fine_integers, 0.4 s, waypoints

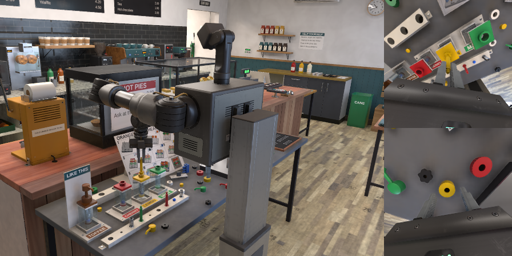R 383 -382 46, 0 0 -100, 70 -71 0, 58. L 476 49 230, 0 0 -100, -63 -77 0, 11. Base. Camera -676 1013 856, 62 -73 -29, -75 -66 3
38314,-38176,4638,-29054,-11883,5,5753,47594,4850,22968,29591,-10543,-53,1149,0,0,0

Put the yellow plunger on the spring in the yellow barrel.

38312,-38159,4644,-29055,-11883,6,5753,47630,4940,19591,29593,-10534,-22,838,-2,0,-1
